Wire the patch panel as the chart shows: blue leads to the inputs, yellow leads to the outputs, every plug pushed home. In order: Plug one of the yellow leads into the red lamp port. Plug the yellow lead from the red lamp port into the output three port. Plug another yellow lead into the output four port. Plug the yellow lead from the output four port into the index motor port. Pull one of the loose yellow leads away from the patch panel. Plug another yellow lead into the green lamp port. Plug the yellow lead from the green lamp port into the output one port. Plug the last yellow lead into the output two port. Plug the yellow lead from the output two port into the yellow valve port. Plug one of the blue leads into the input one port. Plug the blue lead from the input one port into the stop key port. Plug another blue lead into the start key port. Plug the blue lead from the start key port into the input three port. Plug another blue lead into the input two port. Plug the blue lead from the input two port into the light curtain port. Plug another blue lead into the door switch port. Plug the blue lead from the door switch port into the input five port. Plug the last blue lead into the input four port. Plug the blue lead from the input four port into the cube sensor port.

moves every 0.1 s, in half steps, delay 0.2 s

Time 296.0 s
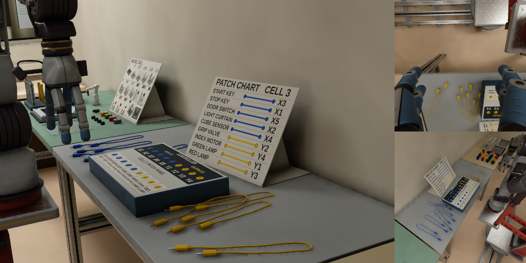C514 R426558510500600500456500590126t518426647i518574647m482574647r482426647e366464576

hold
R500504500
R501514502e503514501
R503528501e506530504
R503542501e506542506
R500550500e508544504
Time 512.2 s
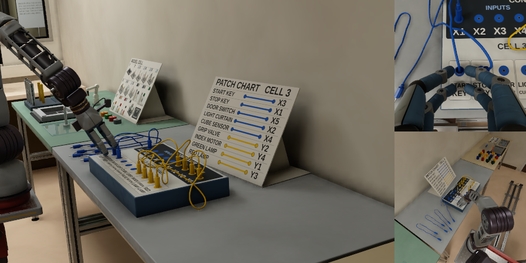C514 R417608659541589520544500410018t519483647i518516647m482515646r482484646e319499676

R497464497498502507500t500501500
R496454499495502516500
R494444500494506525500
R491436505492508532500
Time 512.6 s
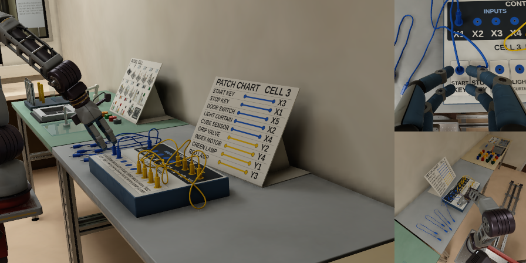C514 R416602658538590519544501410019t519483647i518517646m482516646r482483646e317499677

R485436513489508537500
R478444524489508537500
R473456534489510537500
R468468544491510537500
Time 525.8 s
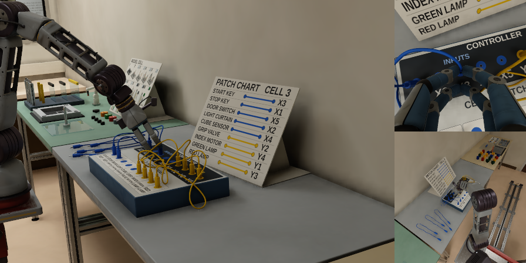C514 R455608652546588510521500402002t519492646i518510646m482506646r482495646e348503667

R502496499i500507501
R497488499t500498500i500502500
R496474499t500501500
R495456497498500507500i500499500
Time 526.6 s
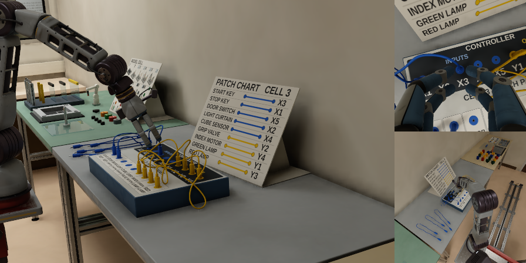C514 R453599652540591509521500402018t519483646i518517646m482517647r482483646e345502669

R440450549492500539500
R434472562492500539500
R431486567492502540500
R432496569492502540500
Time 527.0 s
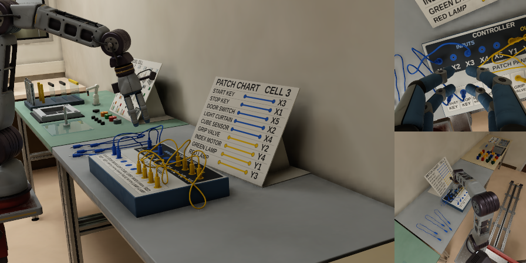C514 R443585658518598504521500402018t519483646i518517647m482517647r482483646e342501671

R432500569492500540500
R434502570492500540500
R434504570494500540500
R434504570494500540500
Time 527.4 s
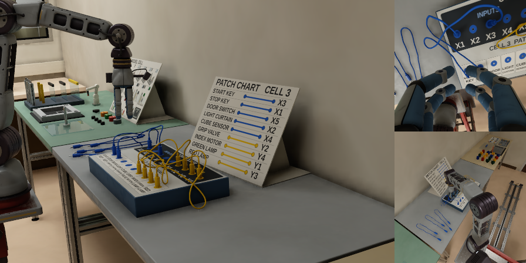C514 R427583673487599496520499402018t519483646i518517647m482517647r482483646e343501676

R434504570494500540500
R434504570492502540500
R434508570492502540500
R434516570494500540500
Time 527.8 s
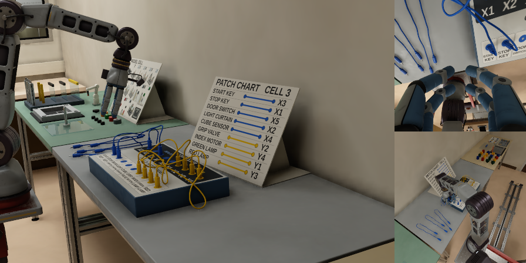C514 R414583685465593492520499402018t519483646i518517647m482517647r482483646e346502678

R440526566494500540500
R449548557494502540500
R464572543492502540500
R478590528492502540500
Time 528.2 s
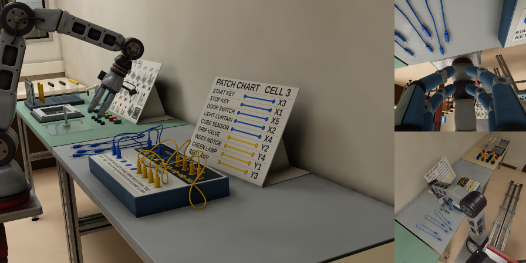C514 R400586699441580487520499402018t519483646i518517647m482517647r482483646e352504683

R491592518493500536500
R496580508497500524500
R499562503499500511500
R500534500
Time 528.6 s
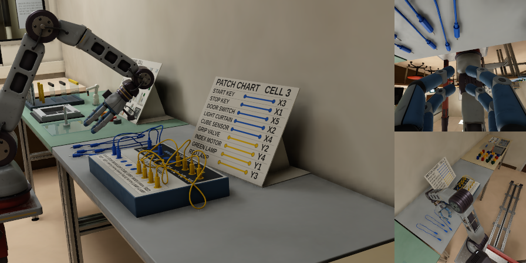C514 R395601705421559483520498402018t519483646i518517647m482517647r482483646e369512691

hold
hold
R500512500
R503524501
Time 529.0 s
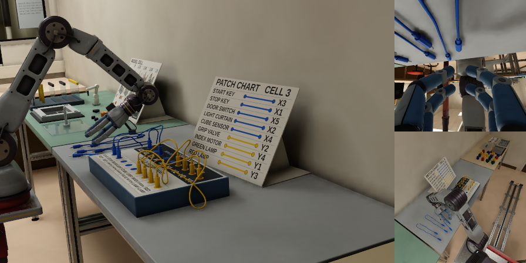C514 R394610706419555482520499402018t519483646i518517647m482517647r482483646e376516693

R503538501
R502542499500502500500
R500542500
R500536500
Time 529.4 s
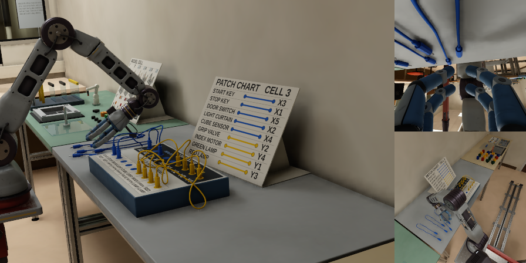C514 R395614706419555483520499402018t519483646i518517647m482517647r482483646e378518694

R500526500
R500516500
hold
hold
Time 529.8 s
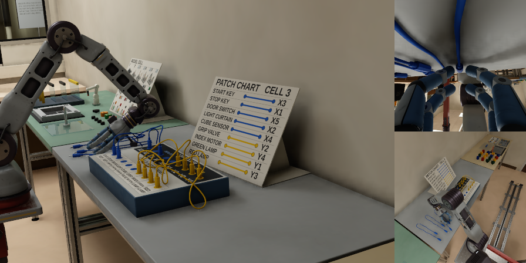C514 R395622706418555483519499402018t519483646i518517647m482517647r482483646e382521695

Ri500498500m500498500r500501500
R500500500t500504500i500495500m500495500r500505500
hold
Rt500504500i500495500m500495500r500505500
Rt500504500i500495500m500495500r500505500
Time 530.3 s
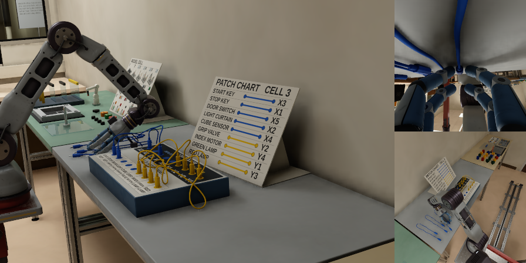C514 R395622706418555483519499402014t518486646i518515647m482514647r482486647e383521695

Rt500499500i500499500m500495500r500505500
Rm500495500r500505500
Rm500495500r500505500
Rt500504499i500493498m500496498r500503498
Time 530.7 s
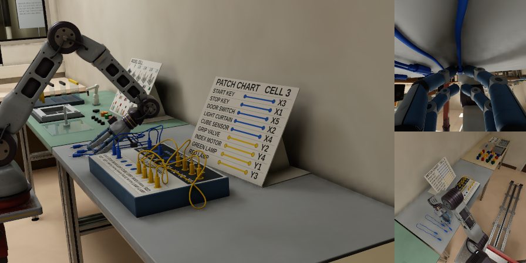C514 R395622706419555483519498402011t518487647i518514647m482508647r482491647e382521695

Rt500508498i500488496m500492496r500508496
Rt500509497i500487495m500491495r500509495
Rt500507497i500489496m500492496r500508496
Rt500506498i500491497m500494497r500506497
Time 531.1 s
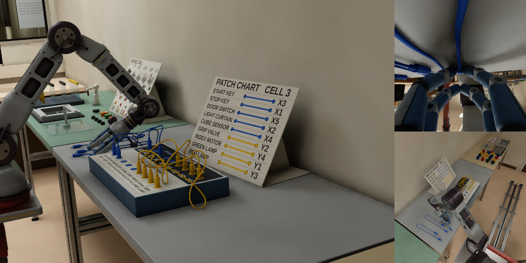C514 R395622706418555483519499402009t518488647i518512647m482506646r482494646e382521695

Rt500504499i500494498m500497499r500503499
Rt500503499m500498499
hold
Rt500504498i500495498
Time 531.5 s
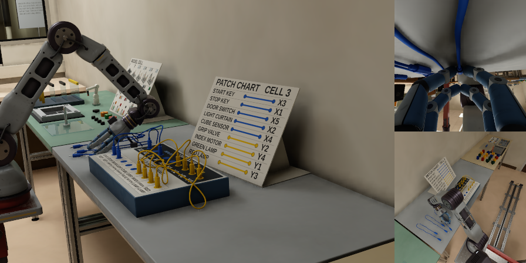C514 R395622706418555483519499402009t518487647i518512647m482506646r482493646e382521695

R500498500
R500488500
R500472500501500496500
R497450499504500486500
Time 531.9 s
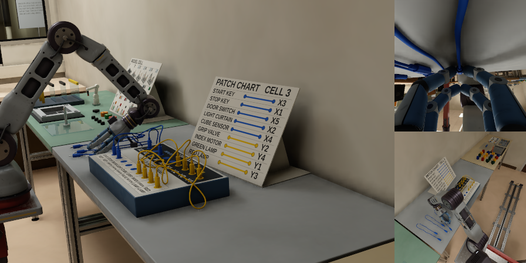C514 R395622706418555483519499402009t518487646i518512647m482507646r482493646e382521695

R496432499505500477500
R493416498506500468500
R491406499507500464500
R493398498507500462500
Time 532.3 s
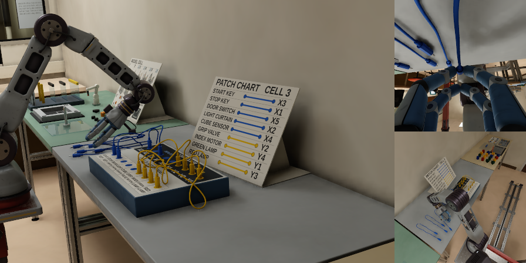C514 R395611706425565485519499402009t518487646i518512647m482507646r482493646e373514692

R498400494507500462500
R513408483507500462500
R532422470508500461500
R553444457508500461500
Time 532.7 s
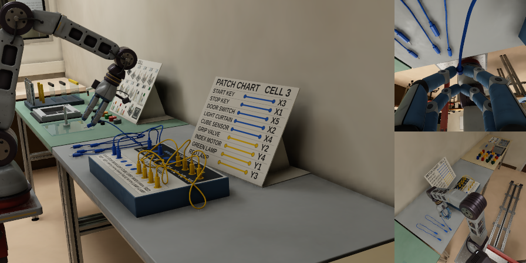C514 R394591705446584489519499402009t518488646i518512647m482507646r482493646e348503684

R565464449507500462500
R574484444507498462500
R576494442506498460500t500505499i500492498m500495498r500505498
R577500441508500460500t500506498i500491497m500494497r500506497
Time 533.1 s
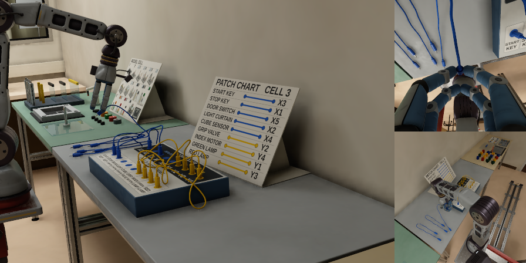C514 R406581696471595494518500402009t518488646i518512647m482507646r482493646e335500679

R577502441508500460500i500490496m500493497r500507497
R579504440506500460500t500507497i500489495m500492496r500507496
R579504440506500460500t500508497i500488495m500491496r500508496
R580506442508500460500i500489495
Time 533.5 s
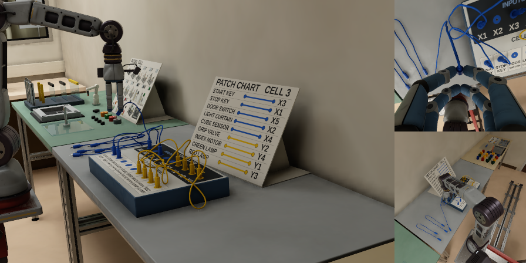C514 R423580684498600500519500402008t518488647i518512647m482506646r482494646e332500676

R580508442508498460500
R578518443508500460500
R573536447508500460500
R560564457508500460500
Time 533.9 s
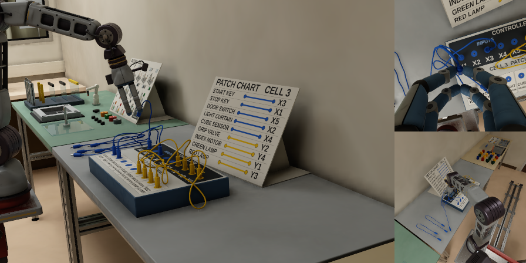C514 R441581672526596506519501402008t518488647i518512647m482506646r482494645e332500675

R541586470507500462500
R522584482503500472500
R508572491501502483500
R501552497
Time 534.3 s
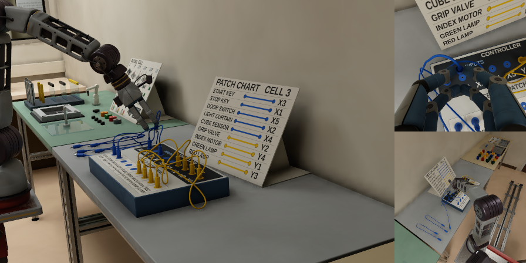C514 R452594664550586511519501402008t518488647i518512647m482506646r482494645e336500673

R498534501501500497500t500507497i500491497m500493497r500507497
R498516501t500505498i500494498m500497499r500503499
Rt500504498i500495498r500502499
Rm500497499
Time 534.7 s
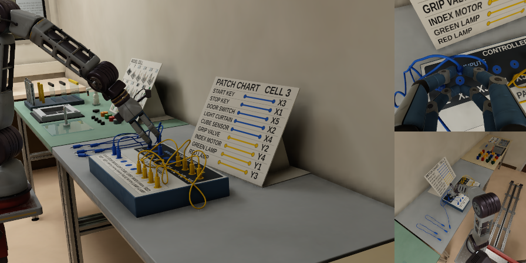C514 R453603664555583511519501402008t518488647i518512647m482506646r482494645e340501672

hold
hold
R492504501501500497500
R485508499503500495500
R480510496503500495500
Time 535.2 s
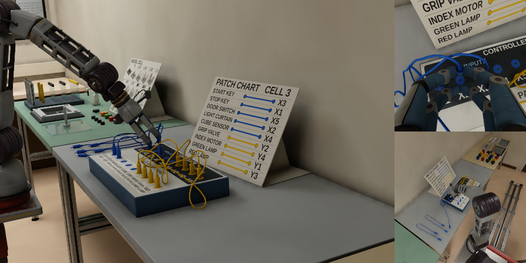C514 R453603664555583511519501402009t518488646i518512647m482506646r482493646e340501671

R482510495501500496500
R489510497
R496510499
R498512501
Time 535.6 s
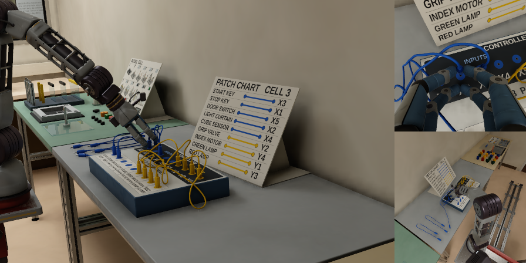C514 R450605663557581512519501402009t518488646i518512647m482506646r482493646e338500672

R501514502
R501512502
R500510500
R500510500
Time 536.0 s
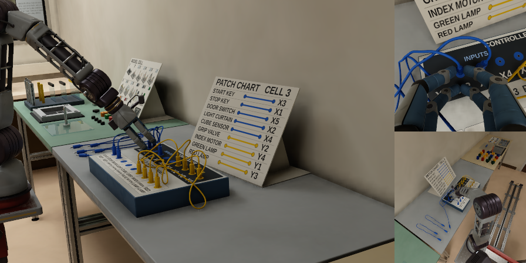C514 R449607663558581512519501402009t518488646i518512647m482506646r482493646e339501671

R500510500i500492497m500496498r500505498
Rt500505499i500491497m500494498r500506498
Rt500506498i500490496m500494497r500507497
Rt500507498i500489496m500493497r500508497
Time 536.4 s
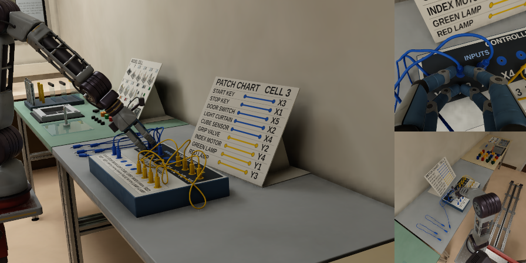C514 R449609663558581512519501402009t518488646i518512647m482506646r482493646e340501671

Rt500508497i500488495m500491496r500509496
R501504502501500502500
R503502501500500506500t500505498i500492497m500496498r500505498
R503498501499500511500t500501499i500498499m500503500r500497500
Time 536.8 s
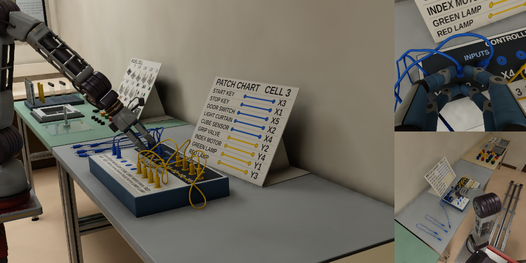C514 R449609663558581512519501402008t518488647i518512646m482506645r482494645e340501671

R504492501496500514500t500498500i500502500m500508501r500492501
R504490501496502514500i500503500m500508501r500492501
R504484501496502514500t500498500
R504480499496502514500t500499500
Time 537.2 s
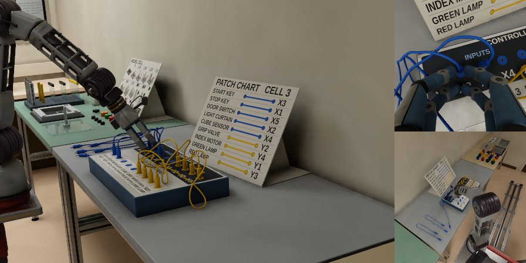C514 R449608663552585511519501402012t518486647i518513647m482510646r482489646e341501671

R502486499497500509500
hold
hold
hold
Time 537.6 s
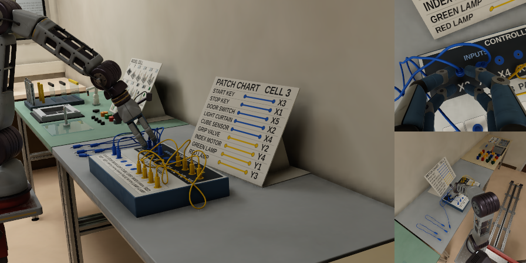C514 R450605663545589508518500402014t518485647i518515646m482515647r482485647e341501672

Rt500502500i500499500m500498500r500502500
Rt500505500i500495500m500495500r500505500
R500498500t500505500m500495500
Rt500505500i500495500m500495500r500505500
Rt500505500i500495500m500495500r500505500
Rt501500500i500499500m500495500r500505500
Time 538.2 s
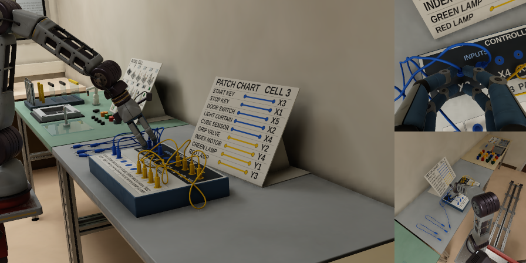C514 R450605663545589508518500402006t518489647i518511647m482510647r482489647e342501672

Rt500503499i500496499m500497499r500503499
Rt500508496i500489495m500491495r500508495
Rt500513494i500483492m500485492r500515492
Rt500515493i500480490m500483491r500517491
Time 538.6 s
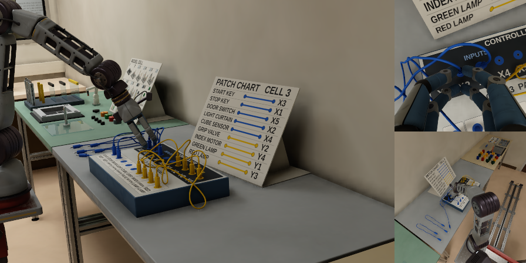C514 R450605663545589508518500402004t518490647i518510647m482507647r482493647e341501672

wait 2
Rt500513494
R500502500
hold
R499504498
R499506498
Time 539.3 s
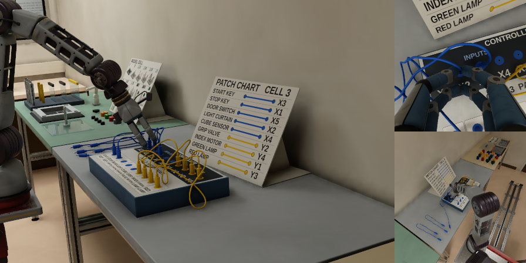C514 R450605663545589508518500402002t518492647i518510647m482505646r482494645e342501672

R499510498
R498514501
R498518501
R500522500
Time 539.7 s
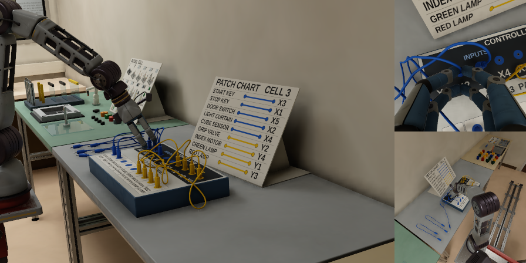C514 R450606663545589508518500402002t518492646i518509647m482505646r482494645e342501672

R500524500
R500524500
R498520501
hold
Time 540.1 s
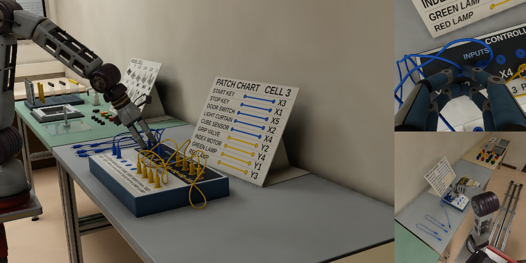C514 R450608663546588508518500402001t519492646i518509646m482505646r482494645e342501671

R500520500
hold
R500518500i500482492r500516492
R500514500t500508496i500488495m500490495r500510495
R500510500t500498499i500499499m500502499r500498499
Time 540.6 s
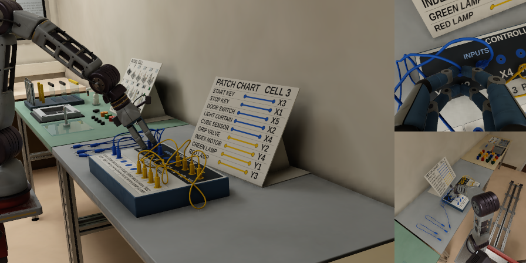C514 R449608663547588508518500402001t519492646i518509646m482505646r482494645e342501671

R500506500t500492500i500507501m500511501r500490501
R500502500t500492501i500509501m500511501r500489501
Rt499492501i500509501
R500496500t500497501i500504501
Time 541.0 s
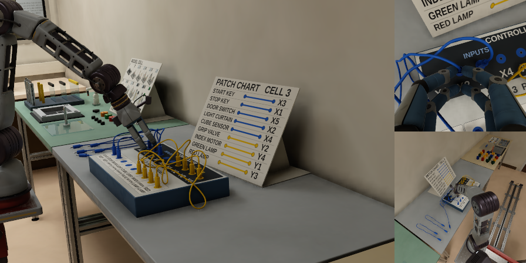C514 R449608663546589508518500402009t519487646i518512646m482511646r482489646e342501671

R500486500i500501500
R497474499501502502500t500501500i500499500
R495456497500502506500
R491438499501504515500
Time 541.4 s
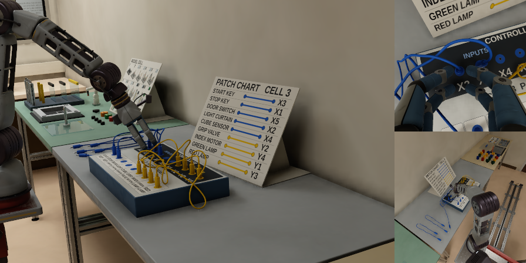C514 R449606663545589508518500402020t519482647i518518647m482517647r482483646e342501671

R479422507502506525500
R467418515500508534500
R448430528500510538500
R436450542500510540500
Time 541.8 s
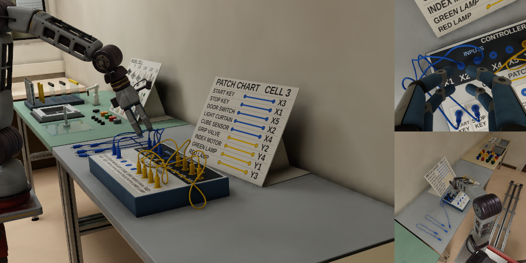C514 R446593664534594508514503401019t518483647i518517647m482517647r482483646e338500672

R428470551503510541500
R428484557503510541500
R426494558503510541500
R427500560503510541500
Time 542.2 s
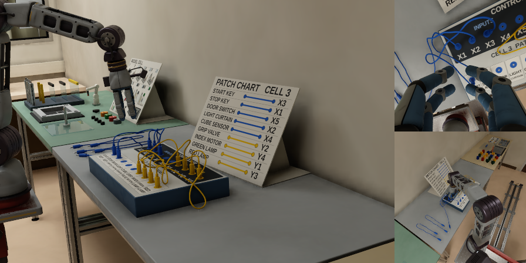C514 R431584672507599507506506400018t518483647i518517647m482517647r482483646e335500674

R427504560503510541500
R427504560503510541500
R429504559503510541500
R429504559503510541500
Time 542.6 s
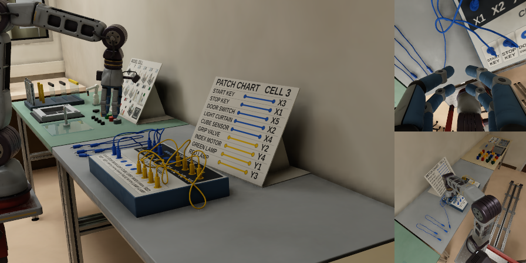C514 R416583684480598508497508400018t518483647i518517647m482517647r482483646e336500675

R429504559503510541500
R428506557502510539500
R430516557502510539500
R434528555505512541500
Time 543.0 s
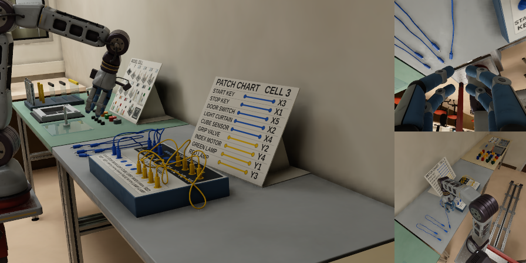C514 R400583696455589511488506401018t518483647i518517647m482517647r482483646e338500677

R445552545505512541500
R461572534503510541500
R478588522503510541500
R490592514504510537500
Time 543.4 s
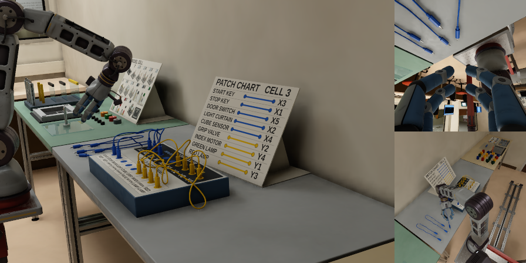C514 R387590706434573516479503402018t518483647i518517647m482517647r482483646e344502679

R497580505502508525500
R498562501500504513500
R500534500
hold
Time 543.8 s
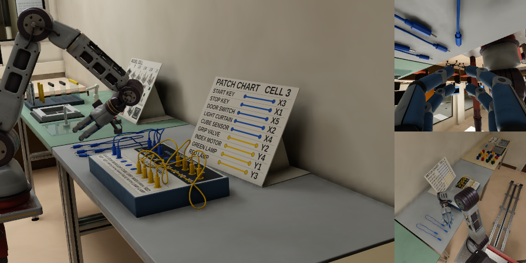C514 R385607708420556521473499404018t518483647i518517647m482517647r482483646e364509682

hold
hold
R498512501
R498524501
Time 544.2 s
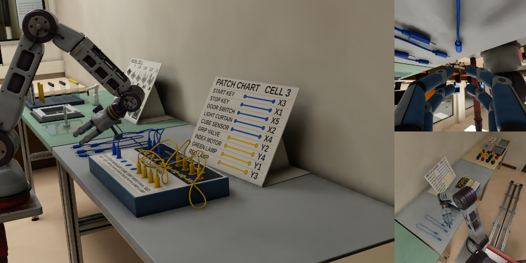C514 R385610708420555522473498404018t518483647i518517647m482517647r482483646e368510683

R498536501500498500500
R500540500
R501540502500498500500
R501534502
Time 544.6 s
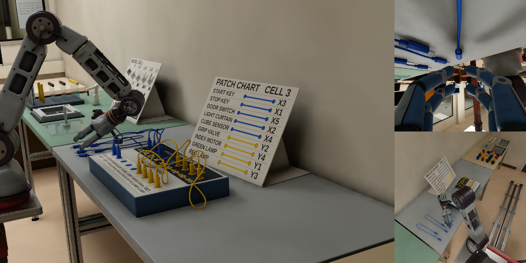C514 R385615708419555521474499403018t518483647i518517647m482517647r482483646e371512683

R500524500
R500516500
hold
hold
